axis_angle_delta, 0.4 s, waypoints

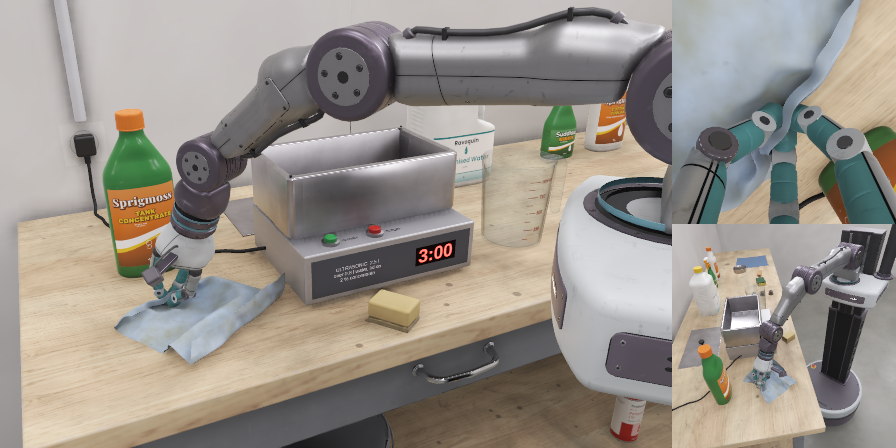R 640 -69 22, 40 -5 -91, 82 -43 38, 0, tips 0 -6 125, 5 3 125, -3 1 124. Camera 165 571 461, 31 -86 -40, -94 -34 -1

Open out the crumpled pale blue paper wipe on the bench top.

position: -1.2 1.6 -0.3; rotation: 0.29 0.96 0.00 3.5; gripper: 2.9; thumb: 0.0 2.4 -1.5; index: -2.5 -1.5 -2.1; middle: 2.3 -1.3 -1.9
